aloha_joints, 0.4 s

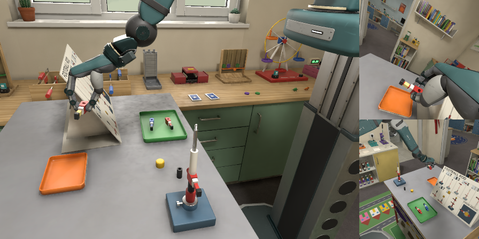R joints -7 61 90 -19 16, 727 100 1016, 19 18 -97, 98 -10 17, 11, tips 15 34 124, 24 59 125, 6 60 125. Torso joints 866. Base. Camera 556 679 1282, -12 -87 -47, -99 11 4
[-0.114, 1.059, 1.576, -0.332, 0.272, 0.11, 0.015, 0.034, 0.124, 0.024, 0.059, 0.125, 0.006, 0.060, 0.125, 0.866, 0.000, 0.000, 0.000]

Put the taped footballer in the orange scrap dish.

[-0.105, 1.357, 1.218, -0.340, 0.253, 0.00, 0.016, 0.046, 0.120, 0.023, 0.052, 0.122, 0.005, 0.054, 0.122, 0.866, 0.000, 0.000, 0.000]
